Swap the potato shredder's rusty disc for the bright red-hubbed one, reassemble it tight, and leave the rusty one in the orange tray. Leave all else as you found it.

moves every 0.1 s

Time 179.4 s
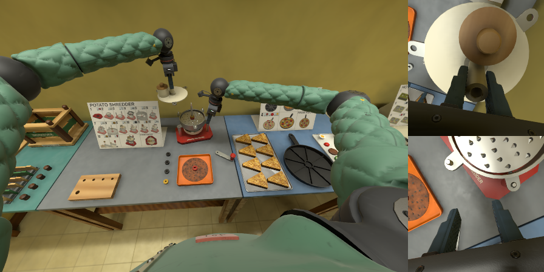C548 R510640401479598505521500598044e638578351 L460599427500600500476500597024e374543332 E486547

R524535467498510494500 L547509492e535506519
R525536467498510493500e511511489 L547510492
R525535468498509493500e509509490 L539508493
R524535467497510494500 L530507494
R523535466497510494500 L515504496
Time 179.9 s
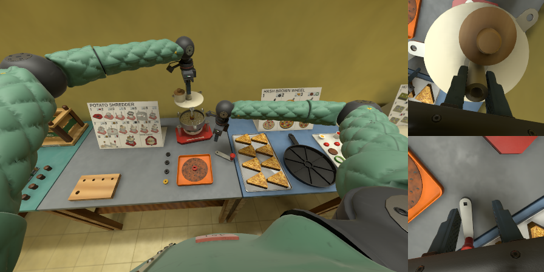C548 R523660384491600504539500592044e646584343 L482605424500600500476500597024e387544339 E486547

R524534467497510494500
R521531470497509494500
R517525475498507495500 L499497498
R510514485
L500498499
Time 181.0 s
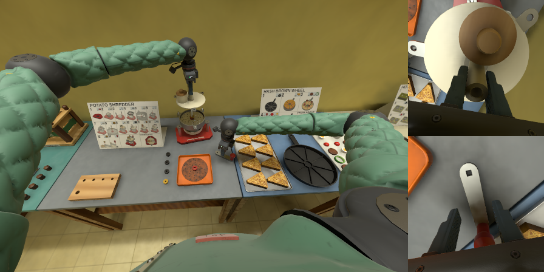C548 R533675370500600500551500586044e651589337 L483606424500600500476500597024e388544340 E486547

hold
L499497498
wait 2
L499504498
R500499498500501500500 L499512498
L499518499
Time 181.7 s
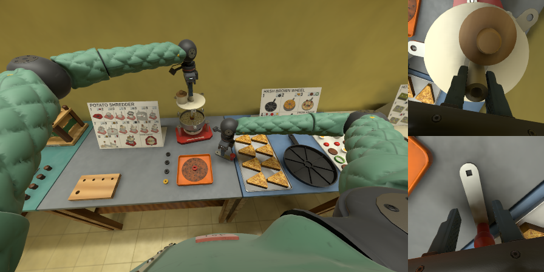C548 R533675370500600500552500585044e651589337 L483609424500600500476500597024e388546340 E486547

L499520499
L499524499
R499498499 L499528498
L500531498
L499529498
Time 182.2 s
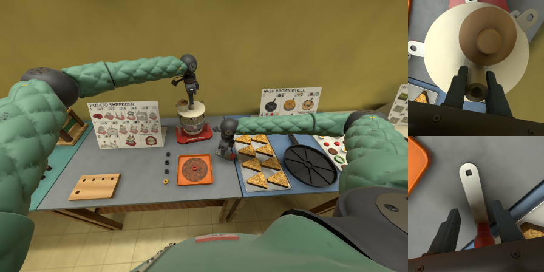C548 R533675370500600500552500585044e651589337 L483624424500600500476500597024e388554340 E486547

L499527498
L499522499
L500515499
L500511498
L499507498
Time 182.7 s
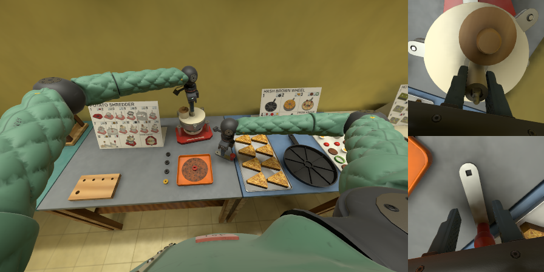C548 R533675370500600500552500585044e651589337 L483636424500600500476500597024e389560340 E486547

L499507498
hold
hold
hold
L499499498500500500516
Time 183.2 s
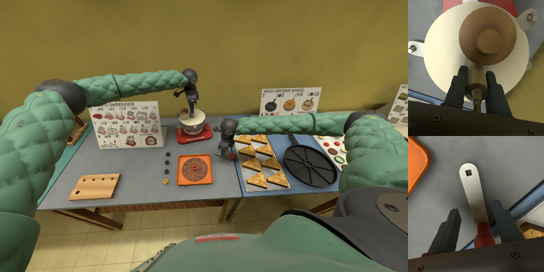C548 R533675370500600500552500585044e651589337 L483638424500600500476500597024e389562340 E486547

hold
hold
hold
L500496499
L500485499
L499472499
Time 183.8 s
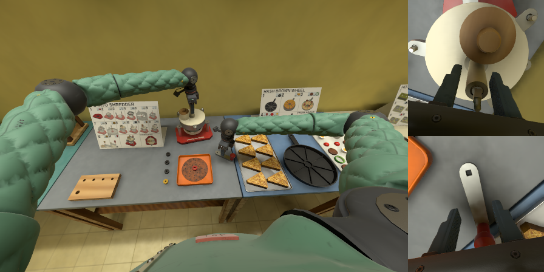C548 R533675370500600500552500585044e651589337 L483636424500600500476500597040e389561340 E486547

L499460498
L499452498
L499447498500499500500
L497453495500498500500
L490477483500498500500
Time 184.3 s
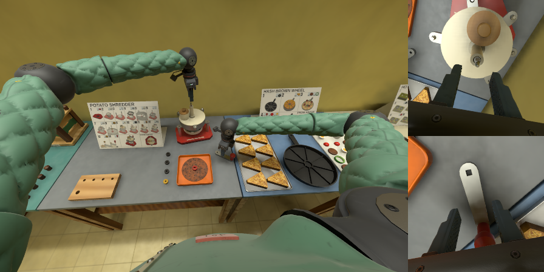C548 R533675370500600500552500585044e651589337 L483615424500600500475500597040e387549340 E486547

L482506469500498500500
L478527464500497500500
L479532464
L481536464499498500500
L481536464499498500500
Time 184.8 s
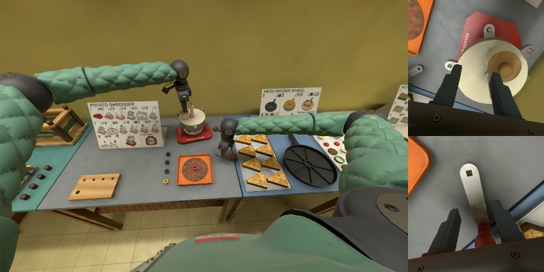C548 R533675371500600500552500585044e651589338 L473625407500600500471500596040e372554332 E486547

L481536464500498500500e479519486
L481534464500497500500e479518485
L480535464e479519484
L480536464500498500500
L480534465500498499500
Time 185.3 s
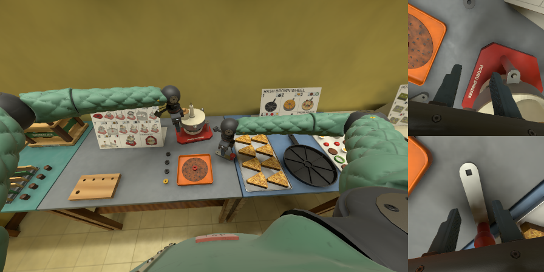C548 R533675371500600500552500585044e651589338 L463645388499600500467499594040e357563322 E486547

L480534465500498499500
L480535465500498500500
L481535464500498500500
L481535465500497500500
L480535465e486517482
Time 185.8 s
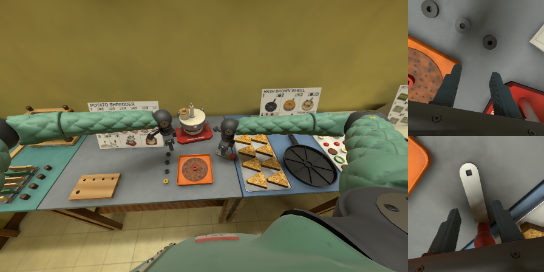C548 R534675371500600500552500585044e651589338 L452664370500600501463499593040e346573310 E486547

L482532467500498500500
L485525474
L491514484499499500500
L497504494
L500499499500500500500
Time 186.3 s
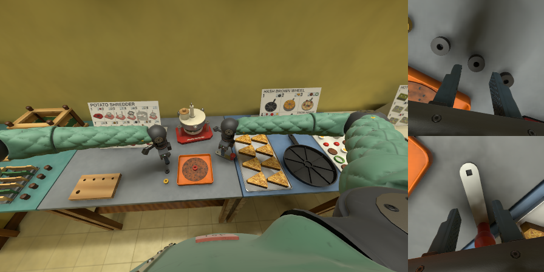C548 R534675371500600500552500585044e652589338 L446676359500600500461500592040e341578304 E486547

hold
L500500499
L499508498
L499517499
L499522499
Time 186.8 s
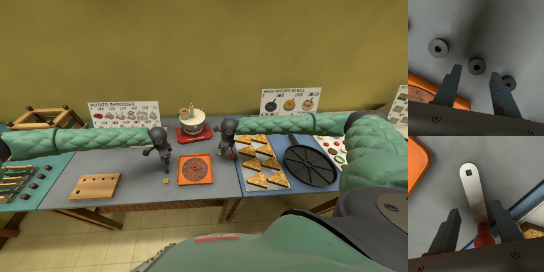C548 R534675371500600500552500585044e651589338 L446679359500600500461500592040e341580304 E486547

L500521499
L500512499
L500503499
hold
L499499498500500500460
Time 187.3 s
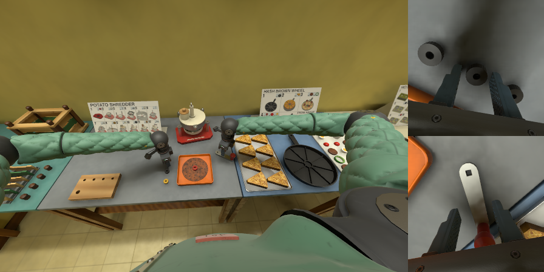C548 R534675371500600500552500585044e652589338 L447686359500600500461500592040e343584304 E486547

hold
hold
hold
hold
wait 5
L500499500
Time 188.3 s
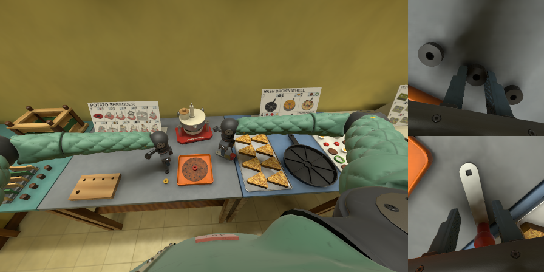C548 R534675371500600500552500585044e652589338 L446686359500600500461500592025e343584304 E486547

hold
hold
hold
L500489500
L502479502e501489505
L507471510500498500500e506486511
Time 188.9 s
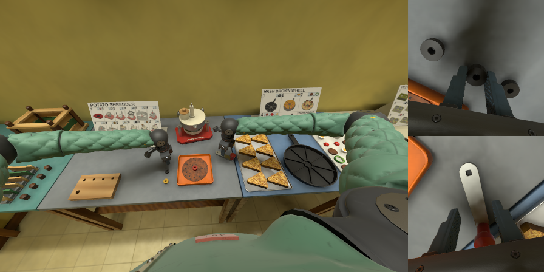C548 R534675371500600500552500585044e652589338 L447682360500600500461500592025e343582304 E486547

L512468518500497500500e512486517
L516465525500496500500
L519461531500495500500
L521459533500495500500
L520459532501495500500
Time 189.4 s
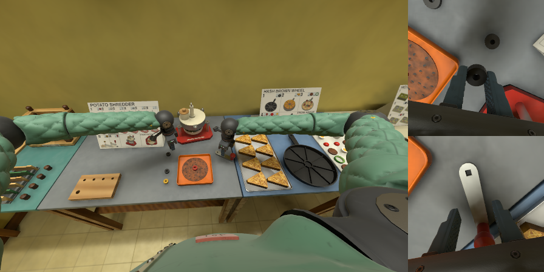C548 R534675371500600500552500585044e651589338 L455665373500600500455500589025e350573314 E486547

L520460531501495500500
L520459532500495500500
L521459532500496500500
L520460532501496500500e528483523
L520459533501495500500e528481522
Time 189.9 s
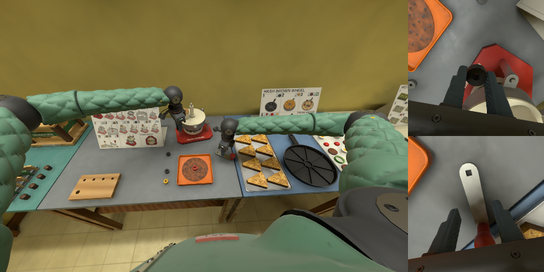C548 R534675371500600500552500585044e651589338 L467642392500600500446500584025e362564325 E486547

Re496499504 L520459532500495500500
L520459531500495500500
L520459532501495500500
L520460532501495500500
L521461533501495500500
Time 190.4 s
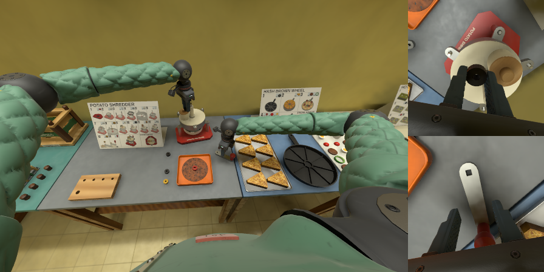C548 R533675370500600500552500585044e651588338 L478620410500600500439500579025e377553335 E486547

L523471537500494500500
L526484541500494500500
L525506540501494500500
L524523538501494500500
L520534533501495500500
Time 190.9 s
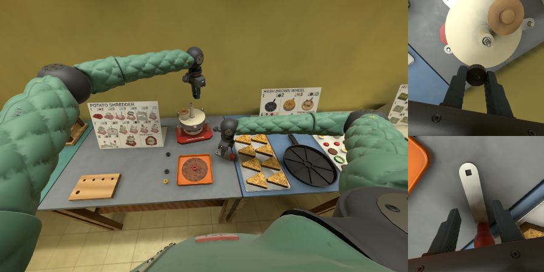C548 R533675370500600500552500585044e650588338 L492618431500600499430500572025e399553344 E486547

L518537530502495500500
L514533524502496500500
L511525518501497500500
L505514508
L501504501
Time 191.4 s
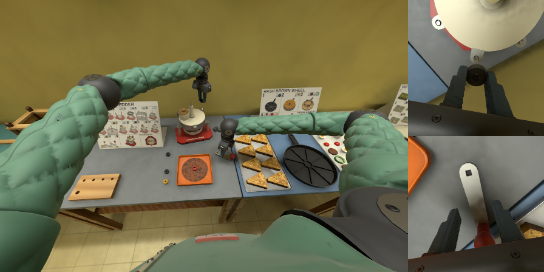C548 R533675370500600500552500585044e650588337 L499633443499600500426500567025e415561348 E486547

hold
hold
hold
hold
L500508499500499500500
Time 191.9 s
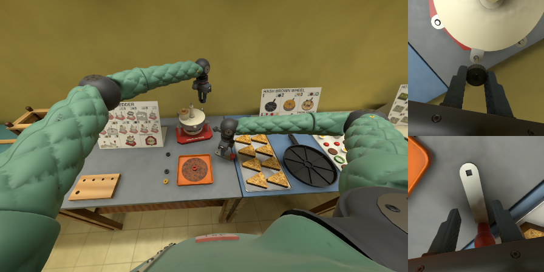C548 R533675370500600500552500585044e650588338 L499633443500600500426500567025e415562348 E486547

L500517500500498499500
L499522500500497499500
L498521500501497500500
L499516499
L500511498500499500500
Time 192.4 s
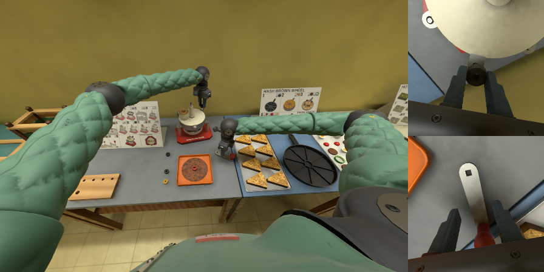C548 R533675370500600500552500585044e650588337 L499644444500600500423500564025e416567348 E486547

L500508498
L500507498
hold
hold
L499501498500523500500
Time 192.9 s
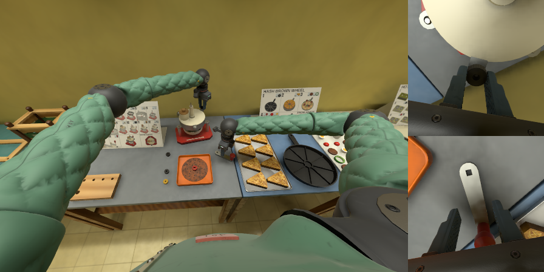C548 R533675370500600500552500585044e650588338 L499646444500600500423500563025e417569348 E486547

L499501498500546500500
L499501499500554500500
L499501499500556500500
L498501499500556500500
L498501500500557500500
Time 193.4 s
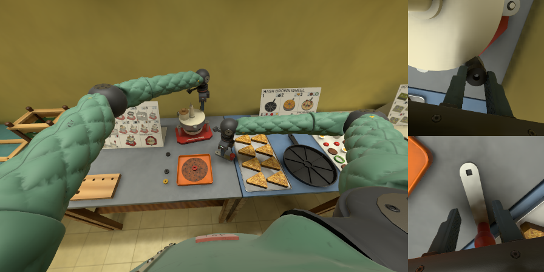C548 R533675371500600500552500585044e650588338 L499646444500600500506500600025e417569349 E486547

L498501500500556500500
L498501500500556500500
L498501501500556500500
L499501501500556500500
L499501501501555499500
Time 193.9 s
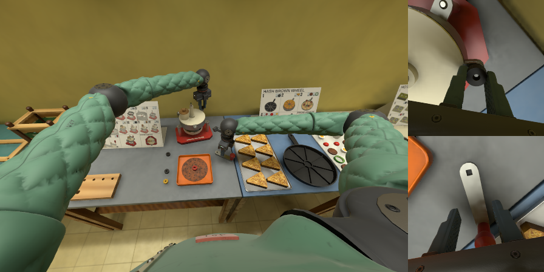C548 R533675371500600500552500585044e650588339 L499647444499600499589501546025e418569349 E486547

L499501501501555499500
L499501502501555499500
L500501502500552499514
L500501502501533499509
L501501501501512499500
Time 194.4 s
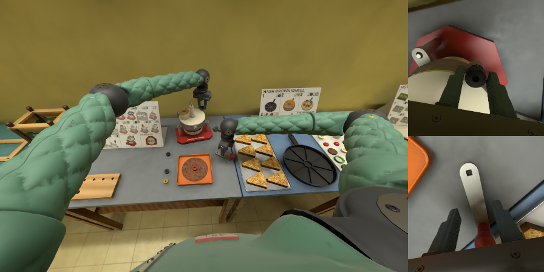C548 R533675371500600500552500585044e650588338 L499647445499600499592500461039e419569349 E486547

L500499499501503499500
hold
hold
L499497497500496500500
L499498498500477500500
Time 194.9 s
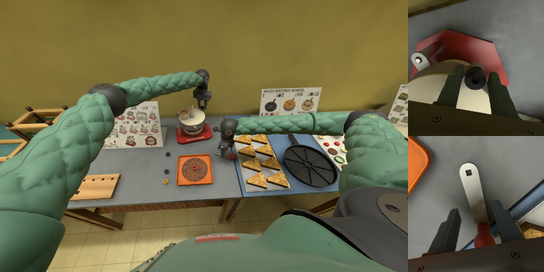C548 R533675370500600500552500585044e650588338 L499647444500600500592500460034e418569348 E486547

L500499499500457500500
L500499499500447500500
L500498499500446500500
L499497498500445500500
L499497498501445500500
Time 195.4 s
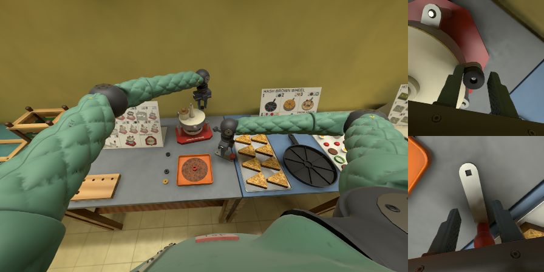C548 R533675370500600500552500585044e650588337 L499647444500600499592500540034e418569348 E486547

L499498498501444500500
L499498498500446500500
L499498499500445500500
L500498499500446500500
L500498498500445500500
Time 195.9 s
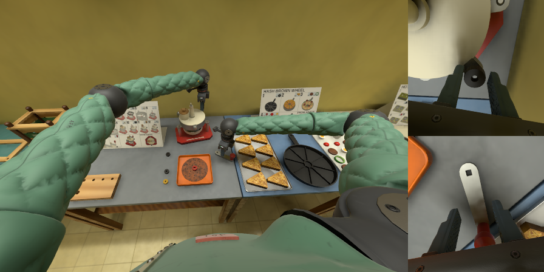C548 R533675370500600500552500585044e650588338 L499647444500600500512500599034e418569348 E486547

L499498498501446500500
L499498498501446500500
L499498499500449500466
L499498499500468500500
hold
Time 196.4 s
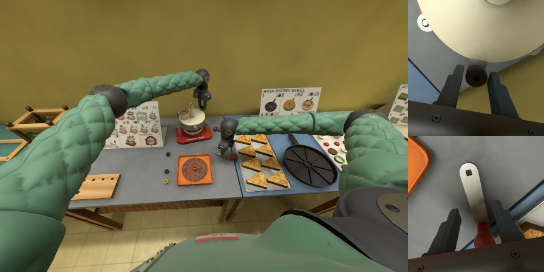C548 R533675370500600500552500585044e650588338 L499647444500600500425500567034e418570348 E486547

hold
L499498498500500500500
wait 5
L499498497
hold
hold
hold
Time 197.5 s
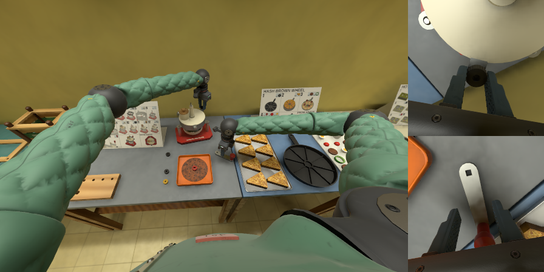C548 R533675370500600500552500585044e650588337 L499647444500600500423500564026e417570348 E486547

L499498498500523500500
L499498498500545500500
L498498498500555500500
L498498498500555500500
L498498499500554500500
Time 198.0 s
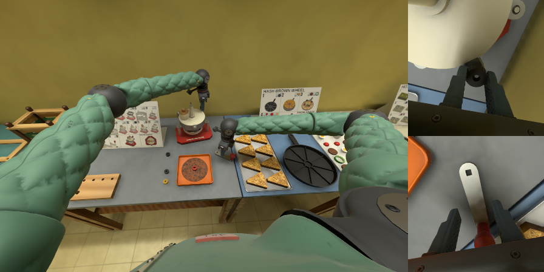C548 R533675370500600500552500585044e650588338 L499647444500600500496500600026e417569348 E486547

L498498499500554500500
L498498499500554500500
L498498499500555500500
L499498499500556500500
L499498500500555500500
